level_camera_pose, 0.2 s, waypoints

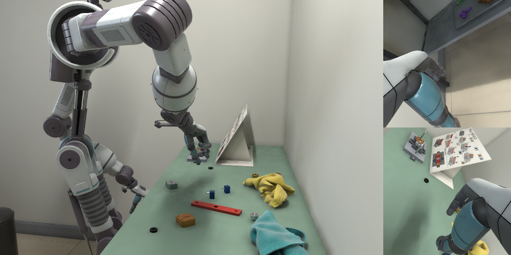R 45 375 1269, 29 95 -7, 51 -10 85, 34, tips 21 21 153, 22 95 155, 9 55 93. L -272 836 1729, -9 99 14, -98 -6 -19, 119, tips 22 14 152, 30 -130 154, 6 -130 154. Camera 1281, 0 20 98, 100 0 0
R511594567529595493551490585034t500500500i500500500m500500500 L432709682491599514402494481119t500500500i500500500m500500500

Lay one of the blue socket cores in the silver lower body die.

R513594554531595490540496591034m500499499 L432709682491598515402494481119
